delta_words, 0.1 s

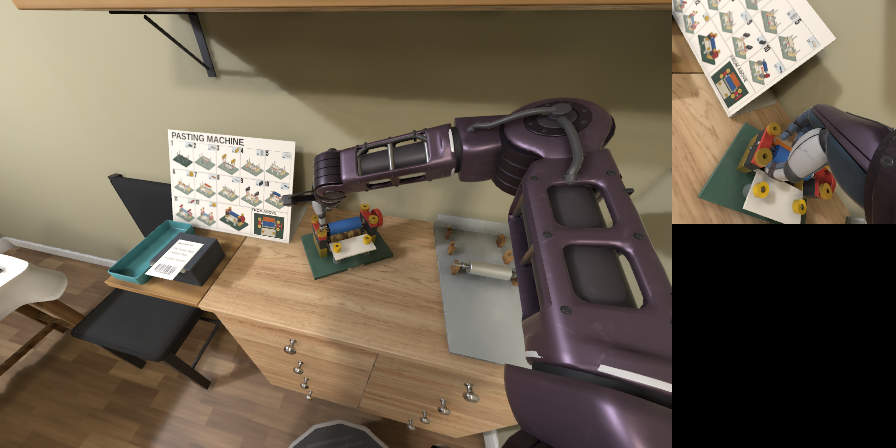R -38 366 413, -1 100 -1, -20 0 98, 23, tips 13 15 104, 13 64 106, 5 36 63, -9 33 55, -18 33 50. Base. Camera 523, 0 68 73, 100 0 0

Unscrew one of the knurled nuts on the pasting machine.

R right 2 down 13 away 2 tipaway 0 open 1t500500500i500500500m500500500r500500500l500500500 B500500500
